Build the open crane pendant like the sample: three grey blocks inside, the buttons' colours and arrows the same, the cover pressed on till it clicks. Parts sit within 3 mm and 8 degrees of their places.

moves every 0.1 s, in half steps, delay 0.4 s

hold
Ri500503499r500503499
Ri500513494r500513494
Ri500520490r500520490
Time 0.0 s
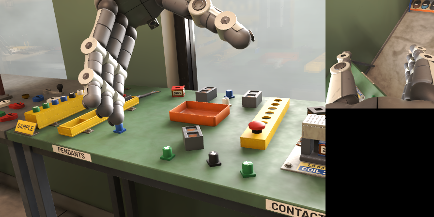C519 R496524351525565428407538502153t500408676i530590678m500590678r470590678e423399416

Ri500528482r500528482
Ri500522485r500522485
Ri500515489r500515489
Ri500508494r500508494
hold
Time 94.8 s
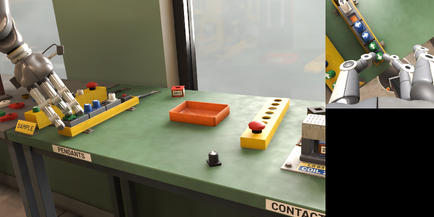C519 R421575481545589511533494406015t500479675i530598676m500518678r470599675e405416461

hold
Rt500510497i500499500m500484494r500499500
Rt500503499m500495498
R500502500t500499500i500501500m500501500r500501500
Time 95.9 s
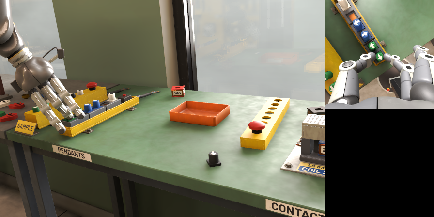C519 R421577481545589511534495406021t500477675i530598676m500521678r470599675e405418463

Ri500509492r500512491
Ri500506495r500509493
R500498500i500505496r500504496
hold
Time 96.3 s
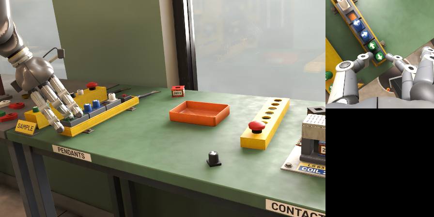C519 R421577481545589511533495406034t500470675i530617664m500527678r470613666e405418463

R500494500r500501499
R502476501r500505496
R511458501r500505496
R544462503500494500500
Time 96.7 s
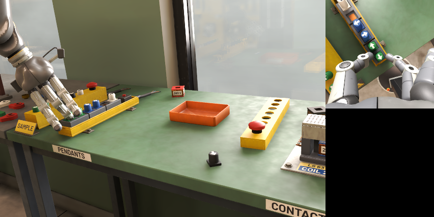C519 R421576481545589511533495406034t500470676i530624657m500527678r470623659e405418463

R580474504499486502500
R600484499499480502500e568482457
R607490491500476500500e576490454
R605492481500474500500
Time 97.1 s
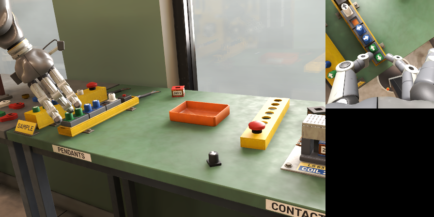C519 R423570481545589512534495406034t500470676i530625657m500527678r470625657e405413459

R603494475500472500500
R603496468500472500500
R599496462502474501500
R595496457502476501500
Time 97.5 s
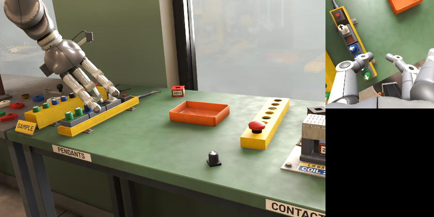C519 R445567480542589518549494413034t500470676i530625657m500527678r470623658e418409449

R592498454503474499500
R584498452503476499500
R579498449500476500500
R574498446500476500500
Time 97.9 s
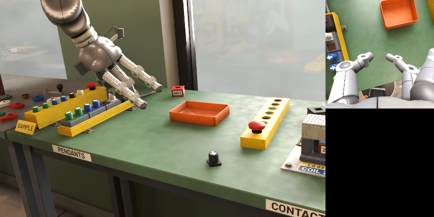C519 R468566473537589526566494425034t500470676i530625657m500527678r470623658e435408436

R568500443500478500500
R562502442502480501500
R558500442502480501500
R554500440500480500500
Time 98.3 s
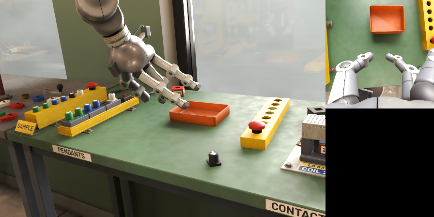C519 R486566462532589533579494439034t500470676i530625657m500527678r470623658e450409416

R551502439500480500500
R545504436502480501500
R543502432502480501500
R541502422500480500500
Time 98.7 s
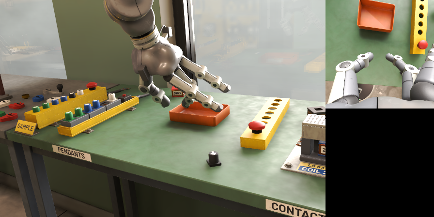C519 R500566449526589538588494453034t500470676i530625657m500527678r470623658e459413393

R538506411500478500500
R530512409502478501500e484558381
R517518412502480501500e480554401
R508522438500486500500e485544433
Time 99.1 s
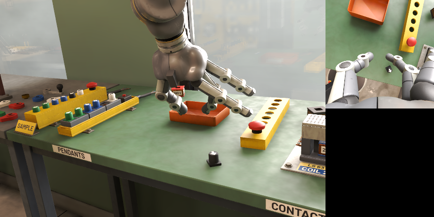C519 R510566434519589541594495468034t500470676i530625657m500527678r470623658e462421367

R502528471e499530472
R499524493e506516497
R499514497e505506503
hold
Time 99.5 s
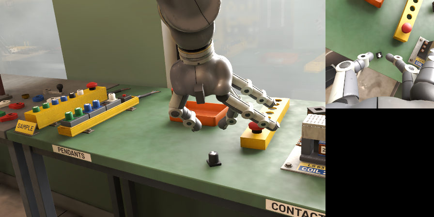C519 R515570415512589544598495483034t500470676i530625657m500527678r470623658e459433342

hold
hold
R501504503
R502516505
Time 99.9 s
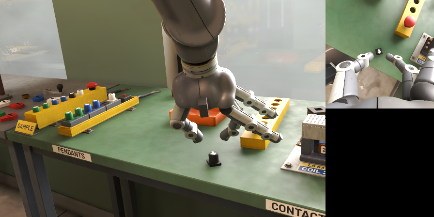C519 R515574412512589544599495484034t500470676i530625657m500527678r470623658e459438338

R502530510
R503542515
R503546515
R502536510
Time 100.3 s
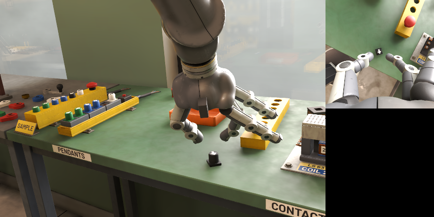C519 R515574413512589544599495484034t500470676i530625657m500527678r470623658e459438338

R502524505
R501514503
R499506502
hold
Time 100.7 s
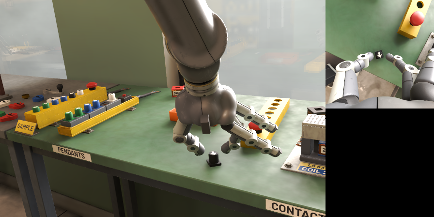C519 R516584416511589544599495484034t500470676i530625657m500527678r470623658e464444341

R500500500
hold
hold
Rt500503500m500496500
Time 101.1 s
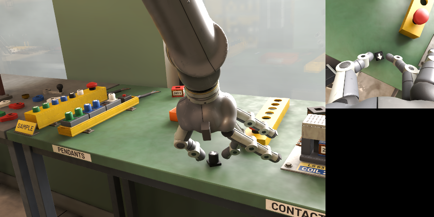C519 R516586416512589544599495484034t500470676i530625657m500527678r470623658e466446342

Rt500511500m500489500
Rt500503500i500499501m500495499r500500499
Rt500502500i500499500m500498500r500501499
Rt500504500i500500499m500496500
Ri500501499m500497500
Rm500496500
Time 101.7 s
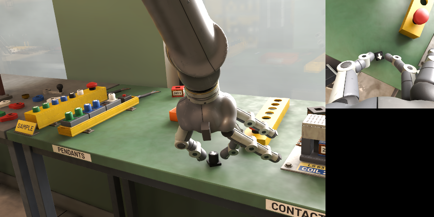C519 R516586416512589544599495484024t500475676i530625657m500522678r470623658e466446342

Rt500502500i500500501m500496499
Rt500506497i500495504m500488495r500499500
Rt500512495i500493506m500480491r500495504
R500496500t500513495i500493506m500479491r500492506
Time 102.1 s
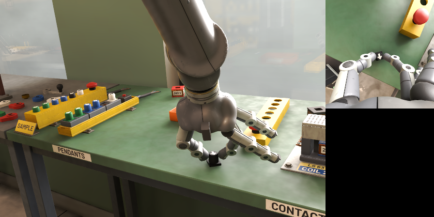C519 R516586416512589544599495484019t500478676i530625656m500519678r470622659e466446342

R499476502t500513495i500492506r500493505
R494454506t500513495i500492506m500480492r500495503
R477446531500504500500i500492506r500499501
R459450560500510500500i500492505
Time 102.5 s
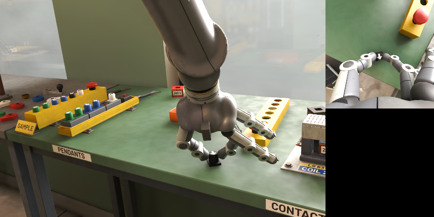C519 R516586416512589544599495484016t500478675i530620661m500518677r470616664e466446342

R446464580500516500500i500492505r500503498
R439478590500520500500i500492505
R437484589500520500500i500492505
R438488587500520500500i500492504r500501499
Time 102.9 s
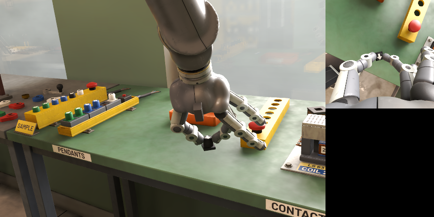C519 R513576421513589544598495482016t500479675i530612667m500517677r470606672e464438345

R438490583500520500500e492464618
R436492582500518500500e488476604
R436494584500520500500i500496501e481480608
R432496586500520500500
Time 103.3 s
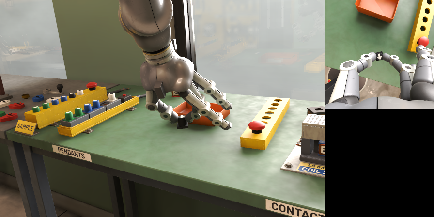C519 R500571440520589541594495467016t500479675i530602673m500517677r470606672e464423370

R431496588500520500500
R429496587499520502500
R430496585500522500500
R429496587498522499500
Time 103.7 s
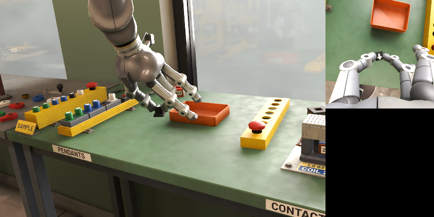C519 R485570459526589538588495453016t500479675i530596676m500517677r470603673e462416395

R427496586498520499500
R427496586500520500500
R427498583500520500500
R427498583500520500500e425508578
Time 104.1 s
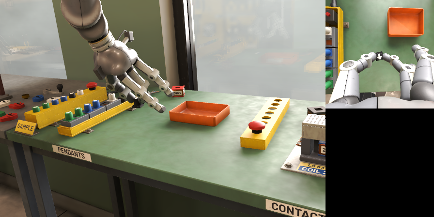C519 R470569478531589533579495439016t500479675i530594676m500517677r470603673e453414421

R429498578500520500500e431510566
R433498571500516500500e438512553
R455504546500510500500e457514538
R480512521e477514526
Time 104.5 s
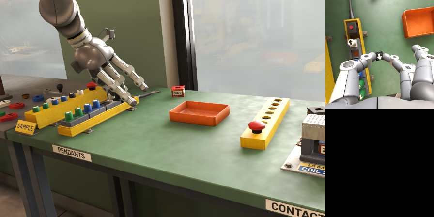C519 R454569497536589528569495427016t500479675i530594676m500517677r470603673e436414442

R494514506e493510514
R498508504
R499504502
hold
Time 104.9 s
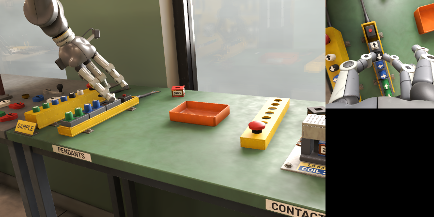C519 R442569510539589524560495421016t500479675i530594676m500517677r470603673e423416455

hold
R503506499500496500500
R503512499500494500500
R503518499500494500500
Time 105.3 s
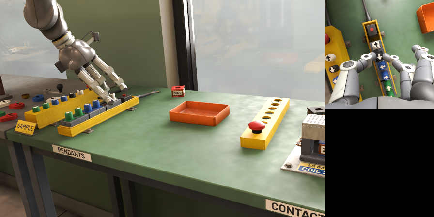C519 R441571511539589524561495421016t500479675i530594676m500517677r470603673e422418457

R503518499
R501514498
R498510499
R500508500
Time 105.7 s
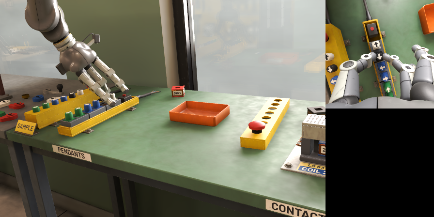C519 R442573511538589525563495422016t500479675i530594676m500517677r470603673e423419457

R500508500
hold
hold
Rt500510497m500485495r500504498
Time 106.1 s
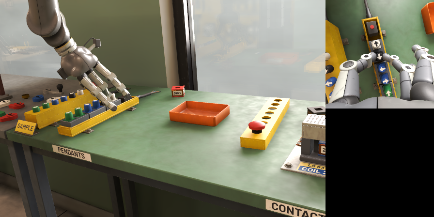C519 R442576511538589525564495423016t500479675i530594676m500517677r470603673e424422459

Rt500503499m500495499r500501499
R500500500t500499500m500501500r500499500
Rt500498500m500502500r500499501
Rt500497500m500503500
Rt500496500m500503500
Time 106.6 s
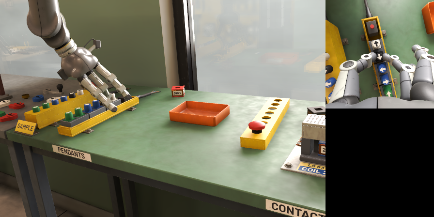C519 R442577511538589526564495423016t500479675i530594676m500518677r470604673e425423459

Rt500494500i500514493m500506500r500510493
Ri500517491r500511492
Ri500521488r500516488
Ri500515490m500502500r500512491
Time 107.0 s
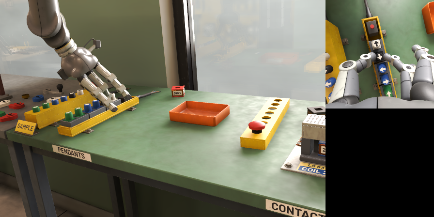C519 R442577511538589525564495423021t500477675i530594676m500520678r470604673e425423459

Ri500512491r500510492
Ri500509493r500506495
hold
R500498500i500504497
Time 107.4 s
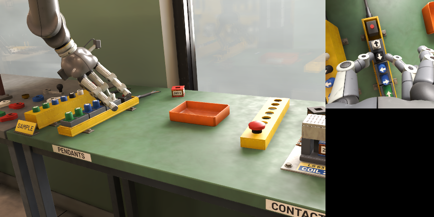C519 R442577511538589525564495423031t500471675i530610668m500526678r470614666e425423459

R500494500r500501499
R500478500
R501458498
R501436498
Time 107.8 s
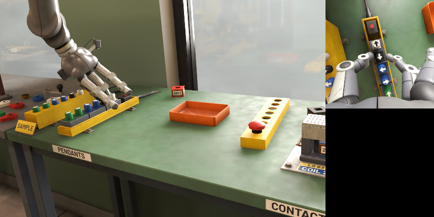C519 R442577511538589525564495423032t500471675i530623658m500526678r470624658e425423459

R500422500r500502498
R500420500
R500426500
R500444500
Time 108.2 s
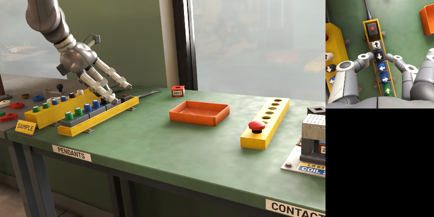C519 R442572511538589525564495423033t500471675i530625657m500526678r470623659e423418457

R500464500r500503497
R502482501
hold
R500500500
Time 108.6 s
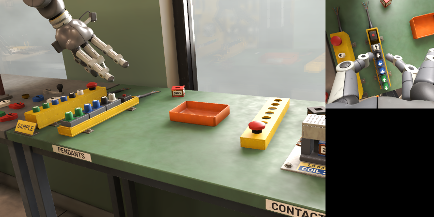C519 R442554511538589526564495423033t500471675i530625657m500527678r470623659e416406446

hold
B501500500
B507500500
B520500500
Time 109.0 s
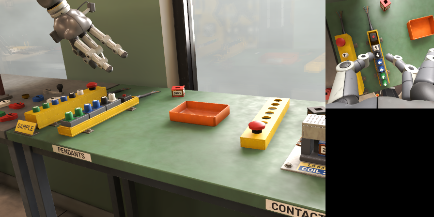C519 R442549511538589525564495423033t500471675i530625657m500527678r470622659e415403443

R504502502499500502500 B534500500
B545500500
B553500500
B557500499
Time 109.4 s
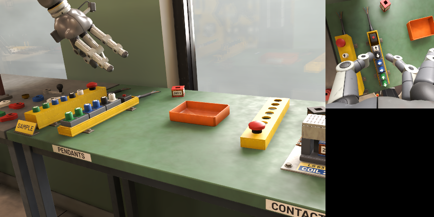C519 R443549512538589526564495423033t500471675i530625657m500527678r470622659e416403444

B558500499
B555500500
B549500500
B540500500
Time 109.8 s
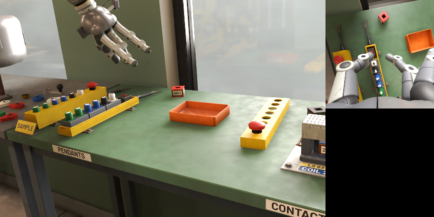C519 R461549524538589525564495423033t500471675i530625657m500527678r470622659e432403454

B528500500
B514500500
hold
hold
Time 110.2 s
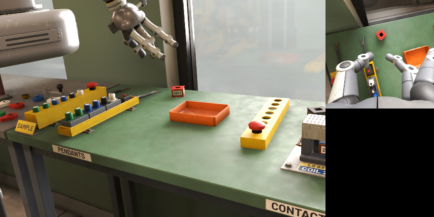C519 R481550538537589525564495423033t500471675i530625657m500527678r470622659e452403468

hold
hold
hold
hold
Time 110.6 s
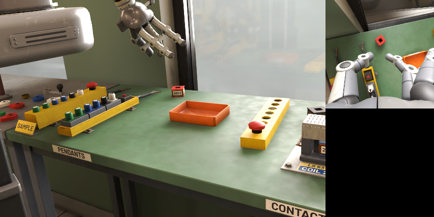C519 R485549541537589525564495423033t500471675i530625657m500527678r470622659e458403473

R502500496t500498500m500502500
R516504483t500490500m500510500
R529508466499498502500t500482500m500519500
R546512447498496504500t500482500m500518500
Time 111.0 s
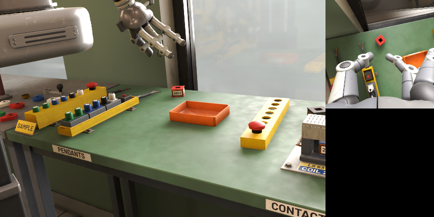C519 R485549541537589525564495423033t500471675i530625657m500527678r470622659e458403472

R561516432494492506500
R566518426493490510500
R570520424493490510500
R569520421494490508500
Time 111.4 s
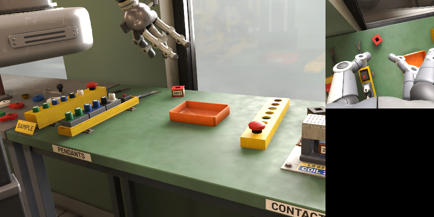C519 R489551535536590525565495424055t500461676i530625657m500538678r470622659e459402471

R566520422492490507500
R557516435492490507500e533506477
R549514447494492506500e546508465
R545514449495494504500
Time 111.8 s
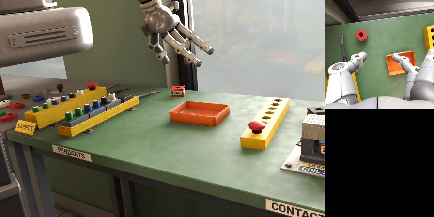C519 R504555519529593523570495429072t500452675i530625657m500546678r470622659e468401464

R550514445493494505500e567514438
R554514440493492505500e571520426
R555516439494490506500e564522425
R553516438494490506500e561526424
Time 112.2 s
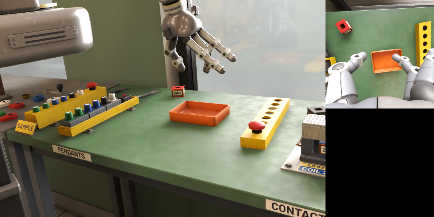C519 R516559505523595520575496434072t500451675i530625657m500546678r470622659e476403457

R555516439493490505500e557530417
R561518432490490506500e556538412
R567520425490490506500e552544410
R568520423492490507500e546544413
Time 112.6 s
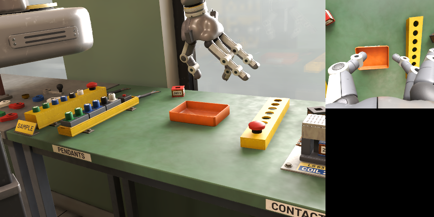C519 R529562490517597516580496440072t500451675i530625657m500546678r470622659e494408438

R565522424492490507500
R562522429493490505500
R556522437494492503500
R538522459495496502500
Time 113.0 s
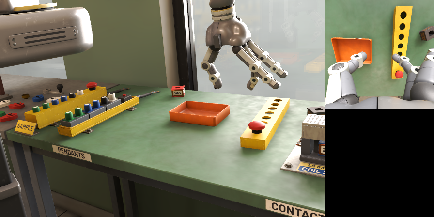C519 R542566475512599511584496446072t500451675i530625657m500546678r470622659e503415423

R517522482
R506516494
R501508498
hold
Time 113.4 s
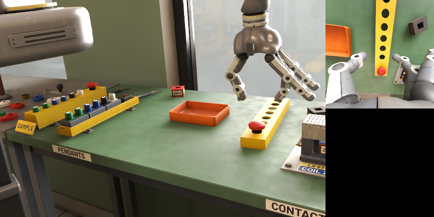C519 R555571460507600507588497452072t500451675i530625657m500546678r470622659e511425407

hold
hold
hold
R501514503
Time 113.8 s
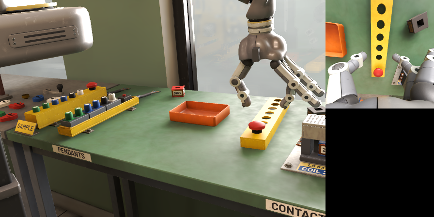C519 R556574459507600506588497452072t500451675i530625657m500546678r470622659e512428407

R503532504
R503544504
R503546504
R501536503
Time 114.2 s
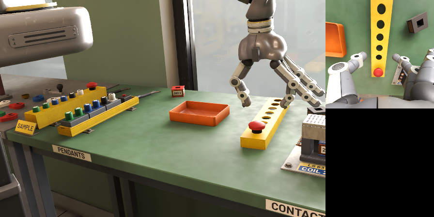C519 R556574459507600506588496452072t500451675i530625657m500546678r470622659e512428407

R501522503
R500514500
hold
R500502500
